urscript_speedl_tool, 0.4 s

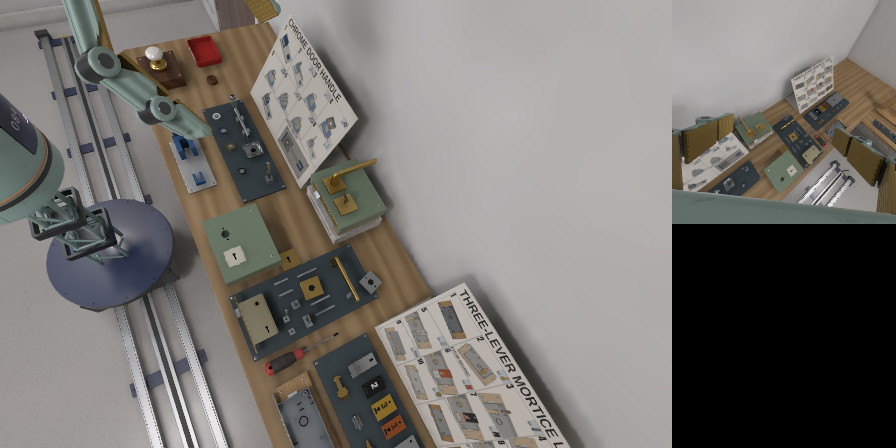R -71 278 304, 61 78 -15, -30 5 -95, 176. Base. Camera 891, 13 91 40, 99 -14 0

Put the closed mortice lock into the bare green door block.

speedl(in_tool([-0.004, 0.043, 0.014, -0.04, -0.03, 0.16]), a=5)
rq_move(58)
set_base([0.000, 0.000, 0.000])
